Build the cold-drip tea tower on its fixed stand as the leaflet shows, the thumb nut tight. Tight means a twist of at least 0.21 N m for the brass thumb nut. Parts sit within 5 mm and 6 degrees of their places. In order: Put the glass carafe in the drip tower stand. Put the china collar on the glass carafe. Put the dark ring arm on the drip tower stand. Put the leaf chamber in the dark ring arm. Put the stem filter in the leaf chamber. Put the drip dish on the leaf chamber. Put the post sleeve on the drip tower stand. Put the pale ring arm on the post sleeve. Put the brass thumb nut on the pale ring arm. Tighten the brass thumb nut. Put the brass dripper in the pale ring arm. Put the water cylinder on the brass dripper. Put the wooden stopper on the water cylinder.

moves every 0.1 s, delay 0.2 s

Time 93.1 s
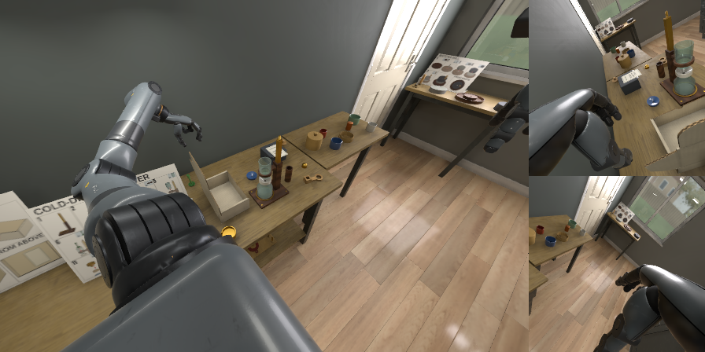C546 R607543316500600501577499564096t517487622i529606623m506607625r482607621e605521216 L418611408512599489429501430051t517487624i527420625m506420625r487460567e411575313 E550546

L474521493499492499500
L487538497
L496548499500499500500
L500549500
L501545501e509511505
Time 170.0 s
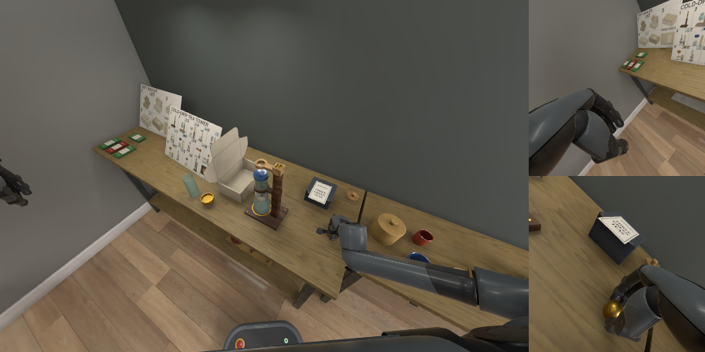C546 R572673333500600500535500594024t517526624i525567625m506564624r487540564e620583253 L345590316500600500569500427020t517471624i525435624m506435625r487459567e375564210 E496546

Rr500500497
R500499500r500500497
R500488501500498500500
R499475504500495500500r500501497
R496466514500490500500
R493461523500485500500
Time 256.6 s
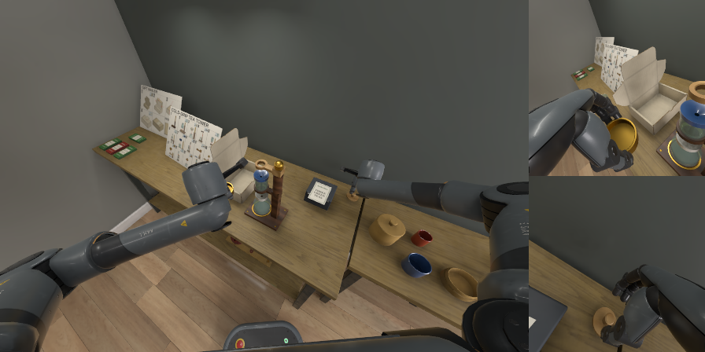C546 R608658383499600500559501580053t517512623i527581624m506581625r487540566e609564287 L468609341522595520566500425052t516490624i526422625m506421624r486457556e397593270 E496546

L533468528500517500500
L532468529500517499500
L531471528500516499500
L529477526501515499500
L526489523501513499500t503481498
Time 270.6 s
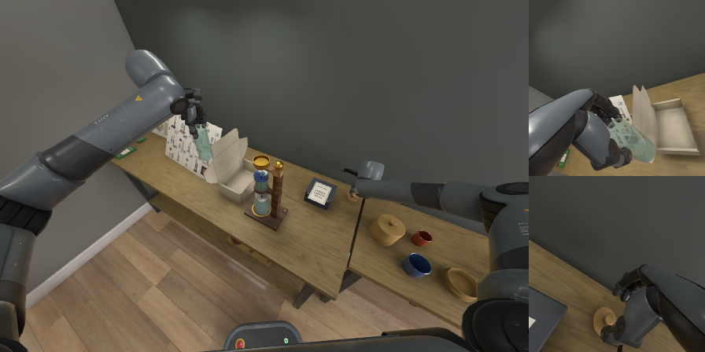C546 R608659383499600500559501580053t517512623i527581624m506581625r487540566e609564287 L447578377500600501497501400044t517485624i526424625m506424625r487458557e394563284 E496546

L546480488500501500500
L546480488500502500500
L546480488
L546481488500502499500
L543485488
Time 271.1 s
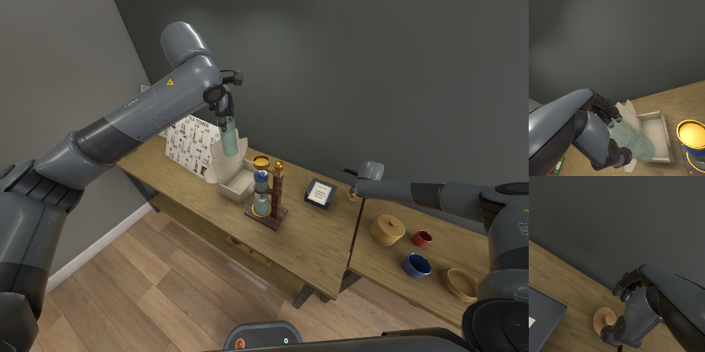C546 R608659383499600500559501580053t517512623i527581624m506581625r487540566e609564287 L473567371500600500495500400044t517485624i526424625m506424625r487458557e405559294 E496546

L539491489500501500500
L532501491500501500500e519495509
L525509493e512499505
L515514496
L506514498500501500500
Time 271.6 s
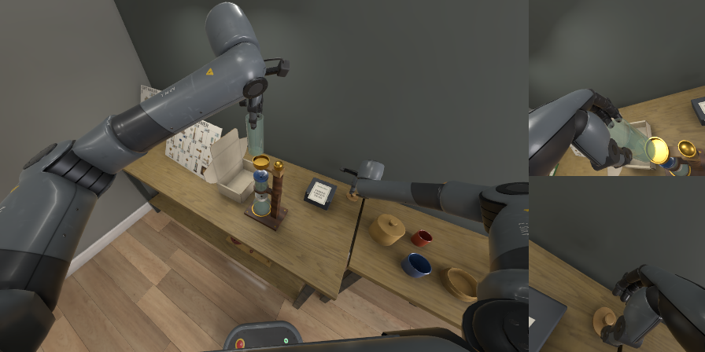C546 R608659383499600500559501580053t517512623i527581624m506581625r487540566e609564287 L494563365500600500493500400044t517485624i526424625m506424625r487458557e418554302 E496546

L501509499
hold
hold
L500500500
hold
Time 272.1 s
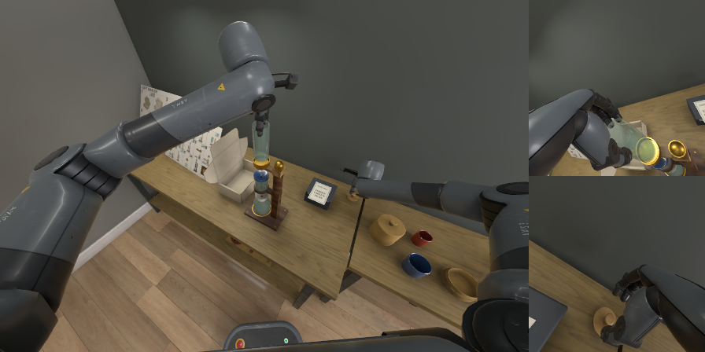C546 R608659383499600500559501580053t517512623i527581624m506581625r487540566e609564287 L497567365500600500492500400044t517485624i526424625m506424625r487458557e420556302 E496546

L499502501499500499500
L498503503497500499500
L498504503
L500504501
L500505500
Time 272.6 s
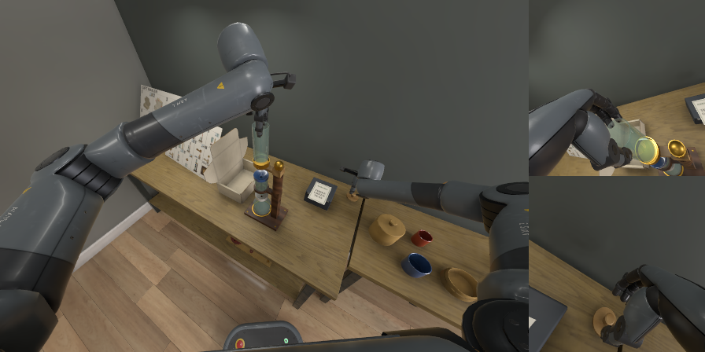C546 R608659383499600500559501580053t517512623i527581624m506581625r487540566e609564287 L497569365501600497492498400044t517485624i526424625m506424625r487458557e420557302 E496546

L500505499
L499505499
L500505500
L500505500
L500505500
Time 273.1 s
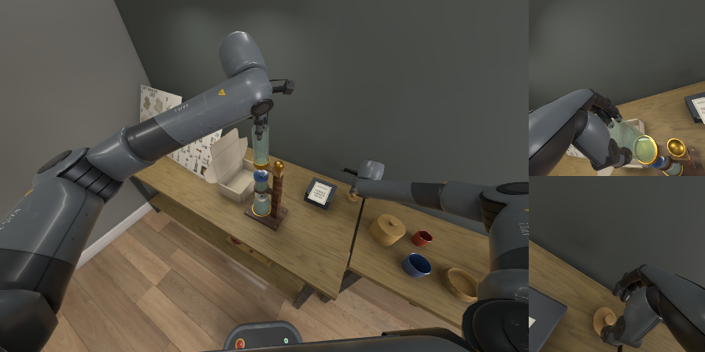C546 R608659383499600500559501580053t517512623i527581624m506581625r487540566e609564287 L497572365501600498492498400044t517485624i526424625m506424625r487458557e420558302 E496546

L500504499
L500503499
L500502500
L500503500
L500500500
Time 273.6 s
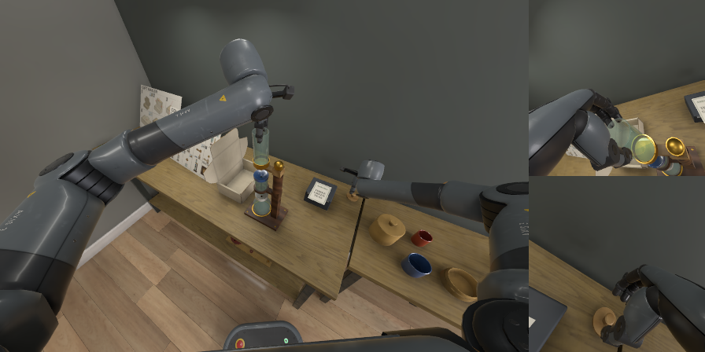C546 R608659383499600500559501580053t517512623i527581624m506581625r487540566e609564287 L497574365501600498492498400044t517485624i526424625m506424624r487458557e420559302 E496546

hold
hold
hold
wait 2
Lt502483498i499508499m500508499r500499499
Lt501493499i500503499m500503499
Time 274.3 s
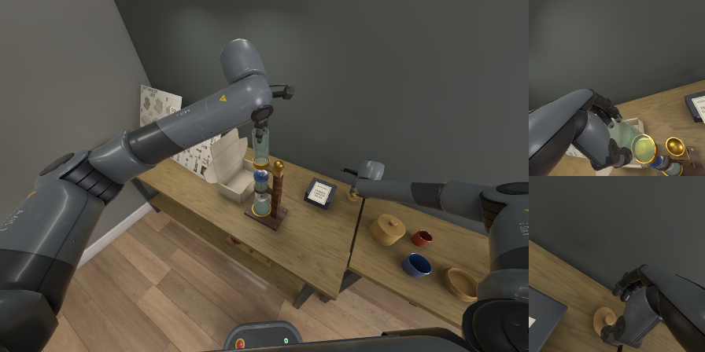C546 R608659383499600500559501580053t517512623i527581624m506581625r487540566e609564287 L497574365501600498492498400044t517485624i526424625m506424625r486458557e420559302 E496546

Lt500501500i500499500m500499500r500501500
Lt500501500i500499500r500501501
Lt500502500i500498500m500498500
Lt500502500i500498500m500498500
Lt500504500i500495500m500495500
Lt500509500i501490500m500490500r500501504
Lt500507500i501490500m500490500r500501505
Lr500501505
Lt500501500i500498500r500501506
hold
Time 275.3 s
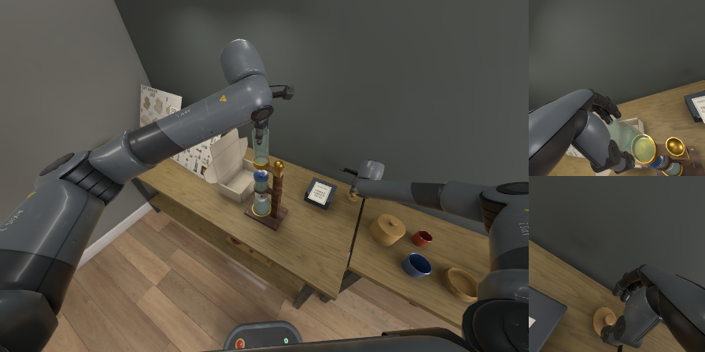C546 R608659383499600500559501580053t517512623i527581624m506581625r487540566e609564287 L497574365501600497492498400064t517495624i527414625m506414625r487459560e420559302 E496546

hold
hold
R507508496500500499500t500505500i500496500m500495500 L499488500
R513517494i500495500 L497478500
R510521495t500505500m500495500 L484485503
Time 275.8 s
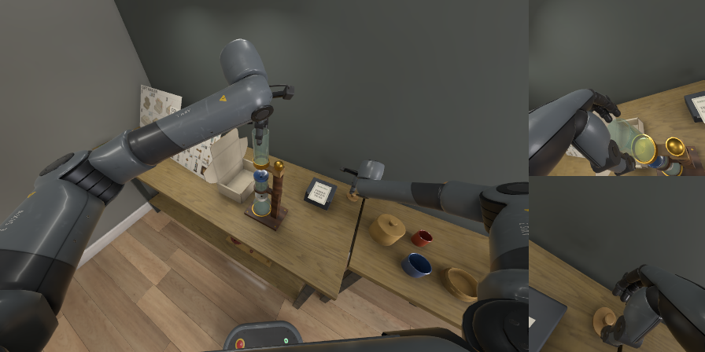C546 R608659383499600500559501580053t517512623i527581624m506581625r487540566e609564287 L497574365501600497492498400068t517496624i527412625m506411625r487460566e420559302 E496546

R504521498t500504500i500496500m500496500 L469499506
R499517500t500504500i500497500m500497500 L460517507
R498513500t500502500i500499500 L457530505
R499506500t501511498i500495499m500494498r500500498 L460536498501500500500
Rt500501500i500500501m500499500r500501500 L465537490
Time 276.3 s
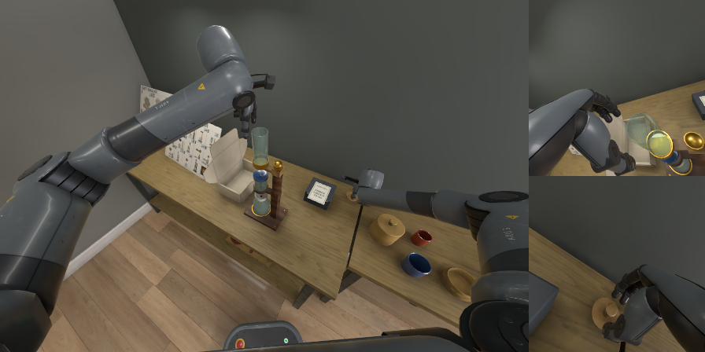C546 R611669381499600500559500580040t517518623i526575624m506575625r487540566e607570287 L485571368501600498492498400068t517496624i527412625m506411625r487460566e412560299 E496546

R501500499t500508499i500496500m500495499r500500499 L472537480e468517470
Rt499496501i500501501m500503501r500500501 L477537472e469513468
Rr500500501 L482535468500500500500
L486531468
Ri500501500m500501500 L490526472500500500500
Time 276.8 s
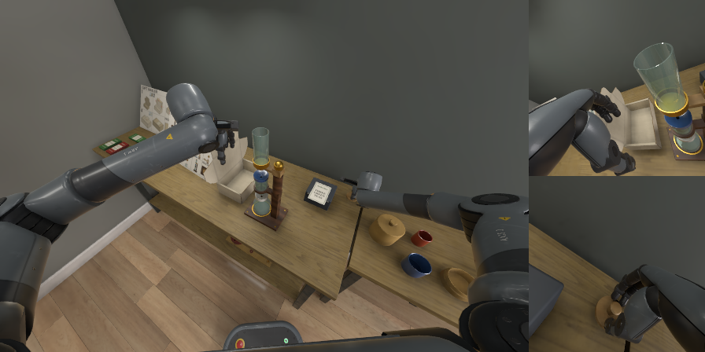C546 R611671381500600500559500580030t517525623i526572625m506570624r487540566e606572287 L467592360500600499492499400068t517496624i527412625m506411625r487460566e395570283 E496546

L492523477
L495519484
L497516490
L498509495500500500500
hold
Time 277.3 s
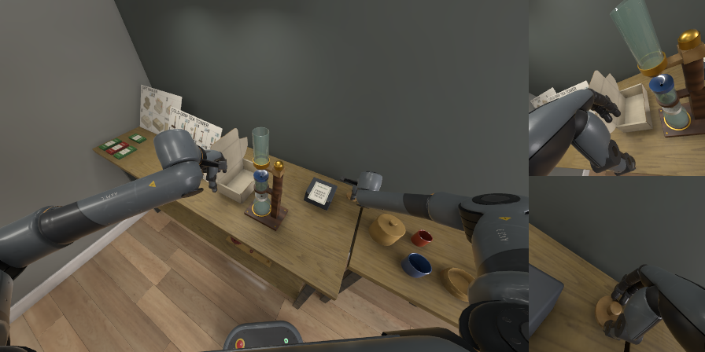C546 R611671381500600500559500580036t516521623i526573625m506573624r487540567e606572287 L461606346500600500492500400068t517496624i527412625m506411625r487460566e386575270 E496546

L500500500
hold
Rt500503500i500497500m500498500
Rt500505500i499494500m500495500
hold
Rt500504500i499494500m500495500 L500500500
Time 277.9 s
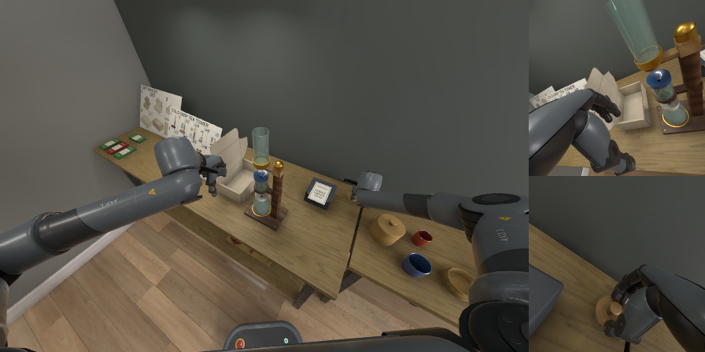C546 R611671381500600500560500580034t516522623i526572625m506572624r487540567e606572287 L461608345500600500492500400068t517496624i527412625m506411625r487460566e385576268 E496546

Rt500504500i499494500m500495500
Ri499494500m500495500
Rt500503500i499494500m500495500
Rt500504500i499494500m500495500
Rt500504500i499494499m500495500
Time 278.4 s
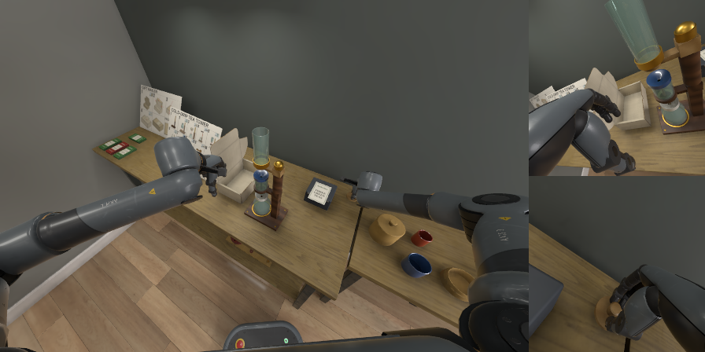C546 R611671381500600500560500580019t517528623i525563625m506564624r487540567e606572287 L461608345500600500492500400068t517496624i527412625m506411625r487460566e385576268 E496546

Rt500499500i500499499m500495500
Rm500495500
Rm500495500
Rm500495500
Rm500495500
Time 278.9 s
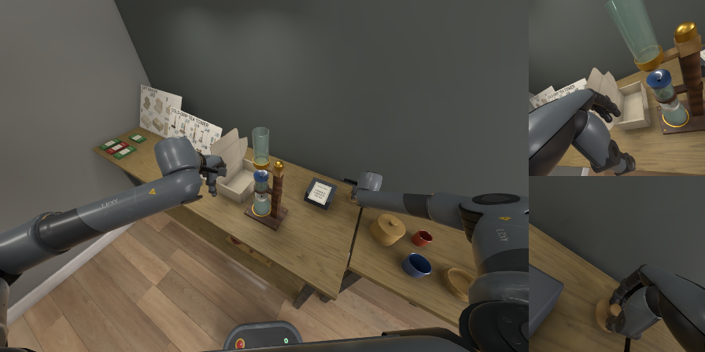C546 R611671381500600500560500580015t516527624i525560625m506557625r487540567e606572287 L461608345500600500492500400068t517496624i527412625m506411625r487460566e385576268 E496546

Rt501506499i500499500m500499499
Rt501511498i500497499m500498498r500500497
hold
Rt501510497i500495498m500497498
Rt501511497i499493498m500496498r500500497
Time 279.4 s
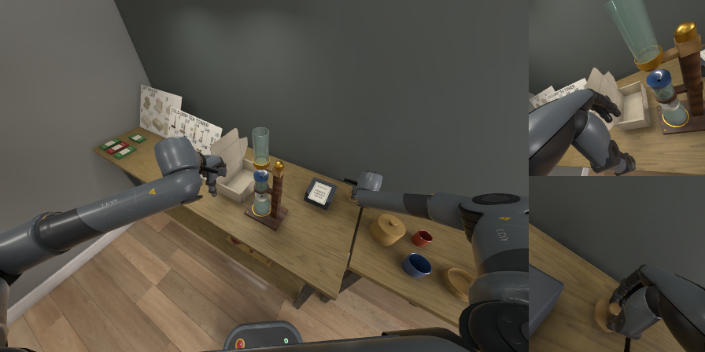C546 R611671381500600500559500580011t517530623i525561625m506554624r487540565e606572287 L461608345500600500492500400068t517496624i527412625m506411625r487460566e385576268 E496546

Ri499492498r500500497
Rt501511497
R500498500i499491497r500500497
R500488500
R500475500
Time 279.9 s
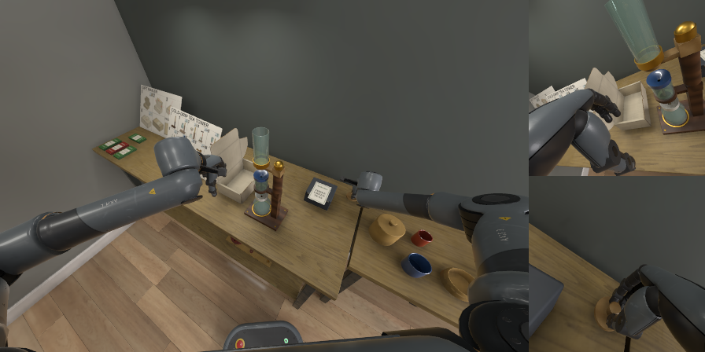C546 R611671381500600500559500580010t516531623i525561625m506553624r487540561e606572287 L461608345500600500492500400068t517496624i527412625m506411625r487460566e385576268 E496546

R500462500500498500500t501512497r500501498e512472496
R500454500500497500500m500496499r500501498
R500449500500497500500t502514496i499490497m500495498
R499447500499496500500t502516495r500501498
R499446501499496500500t502517495i499489496m500495497
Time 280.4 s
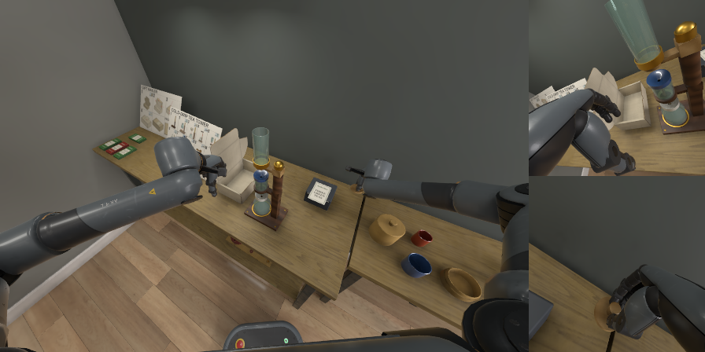C546 R612652381500600501557499582010t516531623i525560624m506553624r487541558e612561284 L461608345500600500492500400068t517496624i527412625m506411625r487460566e385576268 E496546

R499446501500497500500t502518495i499488496m500494497r500501499
R496446501500497500500e505473490
R490447501499496501500
R481451502499496501500
R473455504500496500500
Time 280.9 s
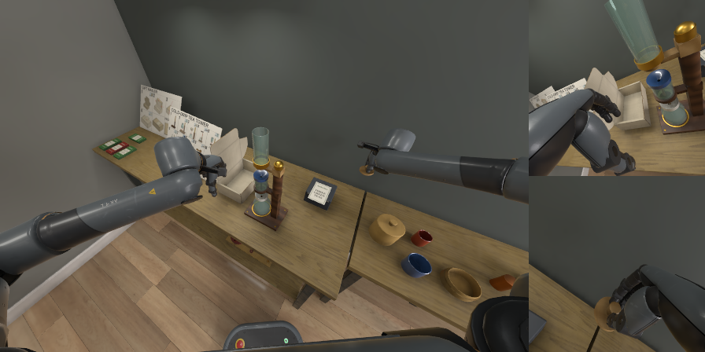C546 R610623382500600501552499586009t516532623i525560625m506552624r486543556e617545277 L461608345500600500492500400068t517496624i527412625m506411625r487460566e385576268 E496546

R465462506500497500500
R458468507500497500500
R454473507500496500500
R453475507499496500500e488493516
R452476507499497500500e485492519
